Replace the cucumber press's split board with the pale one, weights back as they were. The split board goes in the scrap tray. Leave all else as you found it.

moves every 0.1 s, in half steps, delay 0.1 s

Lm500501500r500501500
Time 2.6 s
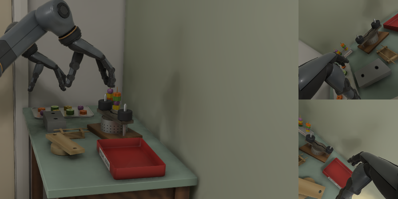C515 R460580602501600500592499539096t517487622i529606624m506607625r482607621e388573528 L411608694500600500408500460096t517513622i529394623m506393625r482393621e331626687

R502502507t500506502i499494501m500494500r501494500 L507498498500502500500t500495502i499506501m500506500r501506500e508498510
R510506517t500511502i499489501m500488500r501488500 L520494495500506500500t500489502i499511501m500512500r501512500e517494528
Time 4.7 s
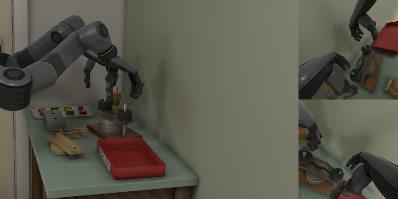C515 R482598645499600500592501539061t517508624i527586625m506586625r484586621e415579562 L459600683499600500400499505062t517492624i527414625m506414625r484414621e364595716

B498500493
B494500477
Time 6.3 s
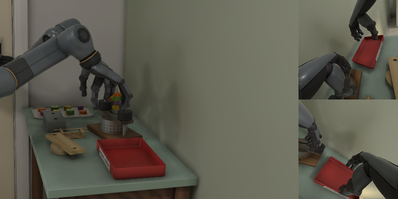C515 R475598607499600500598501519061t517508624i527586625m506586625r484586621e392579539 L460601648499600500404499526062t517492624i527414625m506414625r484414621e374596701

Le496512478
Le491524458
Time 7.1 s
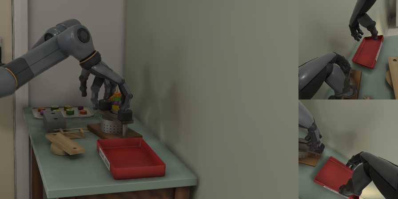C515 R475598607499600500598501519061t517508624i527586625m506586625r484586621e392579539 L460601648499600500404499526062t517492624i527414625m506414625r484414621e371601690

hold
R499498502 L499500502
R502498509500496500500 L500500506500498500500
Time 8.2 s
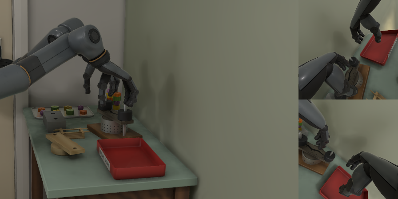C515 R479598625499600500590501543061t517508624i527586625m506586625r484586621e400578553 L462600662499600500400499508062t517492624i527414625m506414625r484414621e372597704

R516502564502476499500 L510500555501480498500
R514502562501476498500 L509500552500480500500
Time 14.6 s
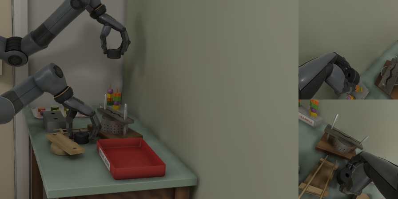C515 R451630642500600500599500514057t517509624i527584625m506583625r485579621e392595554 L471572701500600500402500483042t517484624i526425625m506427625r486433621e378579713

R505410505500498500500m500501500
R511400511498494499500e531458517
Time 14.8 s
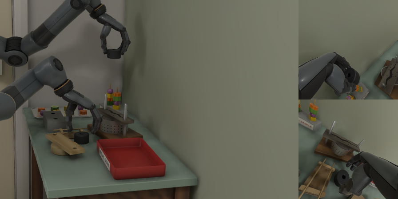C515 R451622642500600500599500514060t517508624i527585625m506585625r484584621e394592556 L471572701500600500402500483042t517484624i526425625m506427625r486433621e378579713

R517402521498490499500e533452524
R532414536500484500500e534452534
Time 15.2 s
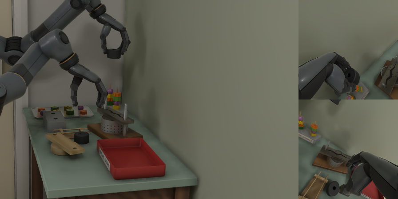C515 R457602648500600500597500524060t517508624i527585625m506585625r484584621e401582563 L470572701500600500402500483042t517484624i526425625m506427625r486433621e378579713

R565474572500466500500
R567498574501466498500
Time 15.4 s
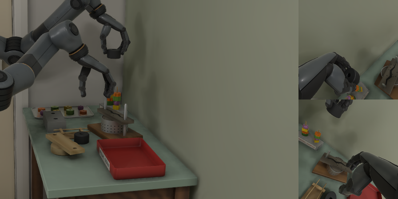C515 R464598656499600499593501536060t517508624i527585625m506585625r484584621e404578571 L471572701500600500402500483042t517484624i526425625m506427625r486433621e378579713

R562518569502468499500
R540550544502480499500
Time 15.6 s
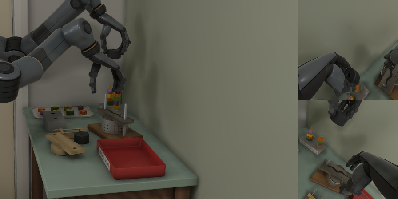C515 R471598664499600499588501547060t517508624i527585625m506585625r484584621e406575579 L471572701500600500402500483042t517484624i526425625m506427625r486433621e378579713

R516578517501492496500
R504576499 L499496496
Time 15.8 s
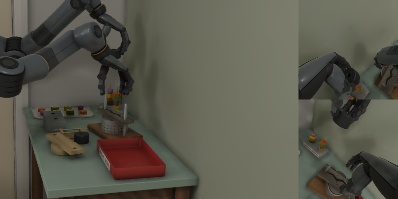C515 R474605668499600499585501553060t517509624i527585625m506585625r484584621e405578581 L471572701500600500402500482042t517484624i526425625m506427625r486433621e378579713

R501552496502500499500
R498524499
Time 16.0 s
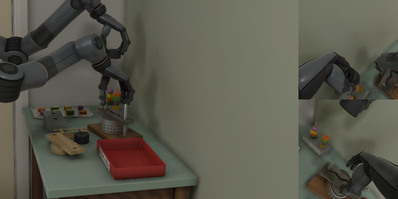C515 R475612668500600500585500553060t517509624i527585625m506585625r484584621e404581580 L471572701500600500402500483042t517484624i526425625m506427625r486433621e378579713

L498496501
R498500501 L497496503
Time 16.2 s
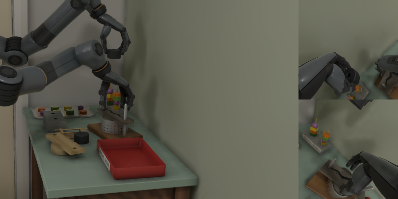C515 R475614668500600500585500553060t517509624i527585625m506585625r484584621e404581580 L471572701500600500402500483042t517484624i526425625m506427625r486433621e378579713

hold
R501502498
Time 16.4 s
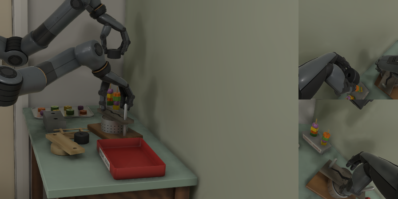C515 R475614668500600500585500553060t517509624i527585625m506585625r484584621e404581580 L471572701500600500402500483042t517484624i526425625m506427625r486433621e378579713

R505512495
R509524490 Lt501480496
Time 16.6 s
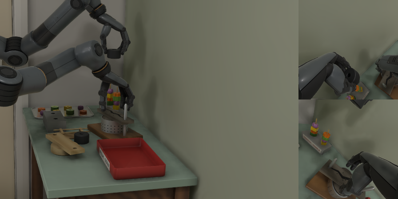C515 R475615667500600500585500553060t517509624i527585625m506585625r484584621e403582580 L471572701500600500402500483042t517484624i526425625m506427625r486433621e378579713

R506526491
R504522495
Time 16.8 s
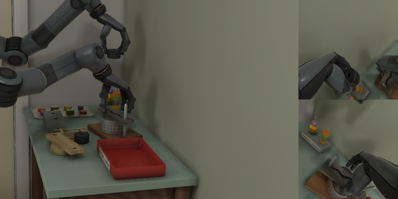C515 R476618666500600500585500553060t517509624i527585625m506585625r484584621e403583580 L471572701500600500402500483042t516484623i526425625m506427625r486433621e378579713

R501512498
hold
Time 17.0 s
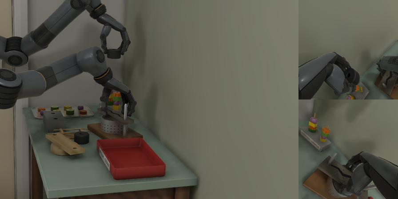C515 R477620666500600500585500553060t517508624i527585625m506584625r484584621e403583580 L471572701500600500402500483042t516484623i526425625m506427625r486433621e378579713

Rt500503500m500499500
Rt500507500i500497500m500498500
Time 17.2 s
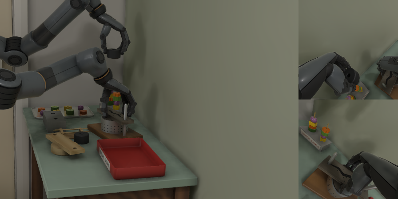C515 R476620666500600500585500553059t517509624i527585625m506584624r484584621e403583580 L470572701500600500402500483042t516484623i526425625m506427625r486433621e378579713

Rt500512499i500495499m500496499r500495500
R498500499t501518498i499491499m500494499
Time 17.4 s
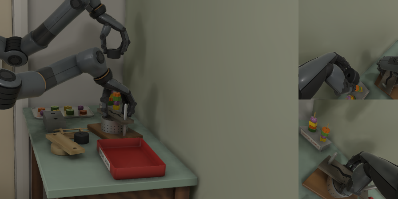C515 R476620666500600500585500553053t517513624i527582625m506583624r484583621e403583580 L470572701500600500402500483042t516484623i526425625m506427625r486433621e378579713

R498498499t501519497i499490499m500493499r501493500
Rt501519497i499490499m500492500r501494500
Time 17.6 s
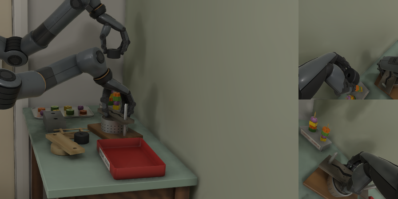C515 R476620666500600500585500553044t517518623i526578624m506579624r485579621e403583580 L470572701500600500402500483042t516484623i526425625m506427625r486433621e378579713

R502496501i499489499m500492500r501493500
Rt501518496r500497499 Lt503480497
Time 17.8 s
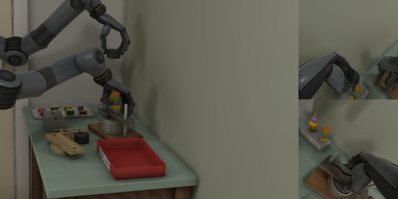C515 R476620666500600500585500553043t517518623i526577624m506577624r485577622e403583580 L471572701500600500402500483042t516484623i526425625m506427625r486433621e378579713

Rt501519496r500497499
hold
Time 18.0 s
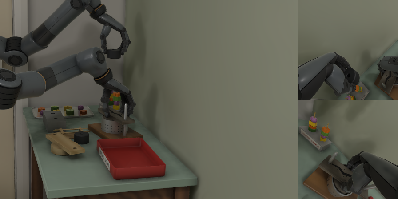C515 R476620666500600500585500553043t517517623i526577625m506577625r485577621e403583580 L471572701500600500402500483042t516484624i526425625m506427625r486433621e378579713

R500494500
R500478500
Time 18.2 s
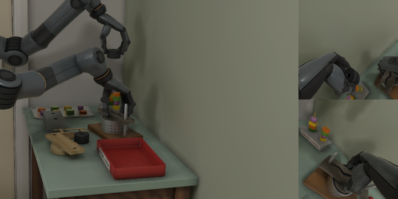C515 R476619666500600500585500553043t517517623i526577625m506577625r485577621e403583580 L471572701500600500402500483042t516484624i526425625m506427625r486433621e378579713

R498456499e509476496
R498438499
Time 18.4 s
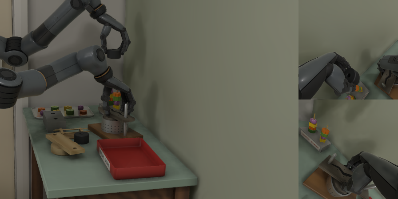C515 R477615666500600500585500553043t517518623i526577625m506577625r485577621e404581580 L471572701500600500402500483042t516484624i526425625m506427625r486433621e378579713

R498426499
R500416500
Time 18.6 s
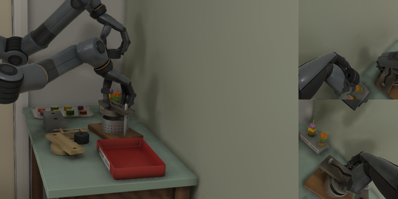C515 R476608666500600500585500553043t517518623i526577625m506577625r485577621e405578580 L471572701500600500402500483042t516484624i526425625m506427625r486433621e378579713

R502412494
R506422471500504500500
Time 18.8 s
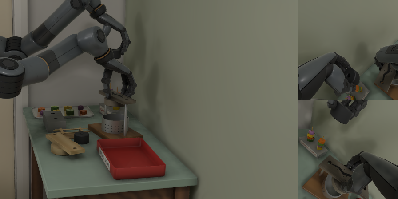C515 R477598666500600500585500553043t517518623i526577625m506577625r485577621e406574580 L471572701500600500402500483042t516484624i526425625m506427625r486433621e378579713

R512438441500508500500
R519466414500510500500 L499496496
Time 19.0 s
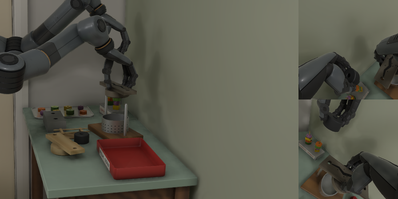C515 R478591660500600500586500551043t517518623i526577625m506577625r485577621e406571577 L471572701500600500402500483042t516484624i526425625m506427625r486433621e378579713

R524492397499512502500
R523506392499512502500e488502428 Lt504479496m500508497
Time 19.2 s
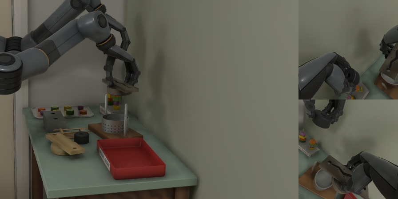C515 R481590649500600500588500547043t517518623i526577625m506577625r485577621e406572570 L471572701500600500402500483042t516484624i526425625m506427625r486433621e378579713

R523510394500512500500e485504432
R522510396498512499500e481508439
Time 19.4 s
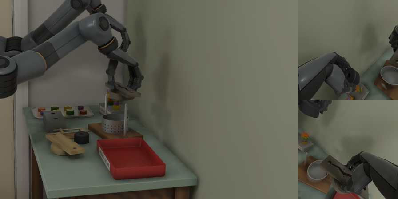C515 R483592637500600501591500542043t517518623i526577625m506577625r485577621e404572562 L471572701500600500402500483042t517485624i526425625m506427624r486433621e378579713

R524512399498512499500e480508445 L496496501
R522526402500512500500e479510449 L498496501
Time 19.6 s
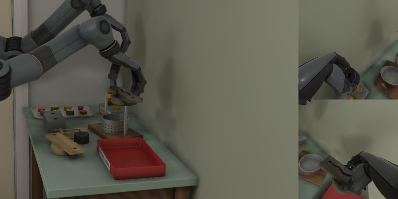C515 R486593626500600500592500538043t517518623i526577625m506577625r485577621e402573556 L471572701500600500402500483042t518485624i526425625m506427624r486433621e378579713

R521542408500510500500
R518562420500508500500
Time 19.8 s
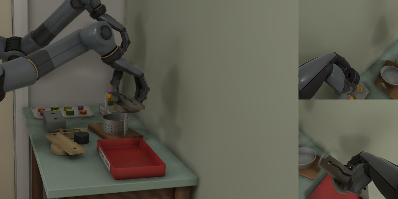C515 R489598616500600500594500535043t517518623i526577625m506577625r485577621e399575551 L471572701500600500402500483042t518485624i526425625m506427624r486433621e378579713

R515578431500508500500
R510590449500506500500 Lt501479496m500506498
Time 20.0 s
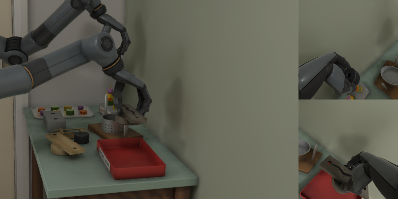C515 R490606608500600500595500532043t517518623i526577625m506577625r485577621e397578547 L471572701500600500402500483042t518485624i526425625m506427624r486433621e378579713

R508594463500506500500
R503588482
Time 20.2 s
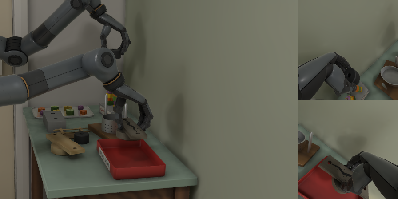C515 R492617604500600500595500530043t517518623i526577625m506577625r485577621e394582546 L471572701500600500402500483042t517484624i526425625m506427624r486433621e378579713

R499576496
R498552501
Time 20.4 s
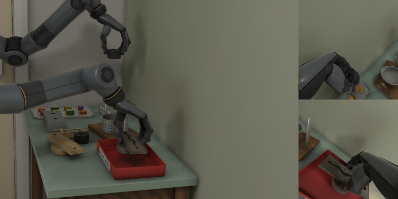C515 R492626603500600500596500530043t517518623i526577625m506577625r485577621e393586546 L471572701500600500402500483042t517484624i526425625m506427624r486433621e378579713

R498530501
R498510499
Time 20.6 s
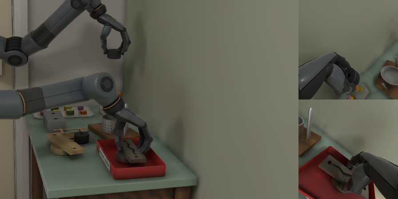C515 R492629603500600500596500530043t517518623i526577625m506577625r485577621e392587547 L471572701500600500402500483042t517484624i526425625m506427624r486433621e378579713

hold
hold
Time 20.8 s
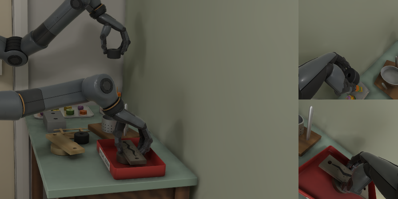C515 R492629603500600500596500530043t517518623i526577625m506577625r485577621e392587547 L470572701500600500402500483042t517484624i526425625m506427624r486433621e378579713

hold
Rt502515498i500493499m500495499r500499500
R498500499t501505500i500498500m500498500
Rt500499500i500501500m500501500r500501500
Rt500499500i500501500m500502500
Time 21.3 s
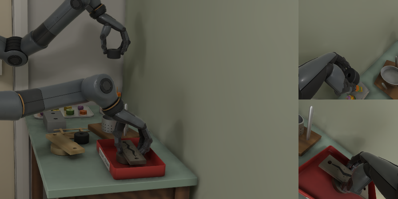C515 R492629603500600500596500530044t517516624i526577625m506577625r485577621e392587547 L471572701500600500402500483042t517484624i526425625m506427624r486433621e378579713

R500498500t500499500i500502500m500502500r500502500
R500492500t500498500i500503500m500503500r500503500
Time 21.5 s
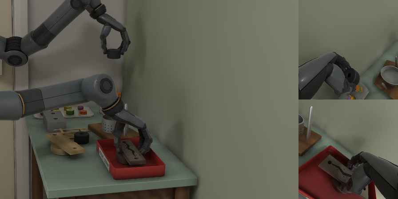C515 R492629603500600500596500529047t517515624i526579625m506579624r485578621e392587547 L471572701500600500402500483042t517484624i526425625m506427624r486433621e378579713

R500476500t500494500i501506500m500506500r499506500
R494460500t500494500
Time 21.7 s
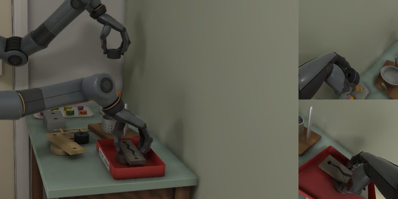C515 R492627603500600500596500529051t517513624i527581625m506581624r484581621e393587546 L471572701500600500402500483042t517484624i526425625m506427624r486433621e378579713

R468452510500494500500e494482476
R436454520500488500500
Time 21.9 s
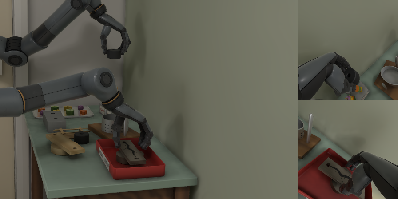C515 R489622604500600500595500531058t517510624i527584625m506584624r484584621e392585544 L471572701500600500402500483042t517484624i526425625m506427624r486433621e378579713

R414470526500486500500
R403488529500484500500
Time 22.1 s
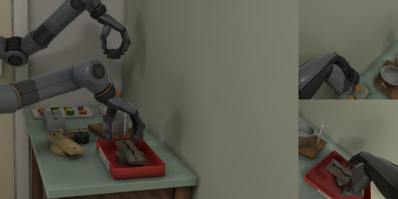C515 R480619607500600500593500536059t517509624i527584625m506584624r484584621e389585539 L471572701500600500402500483042t517484624i526425625m506427624r486433621e378579713

R400496531499484502500
R400500531499484502500
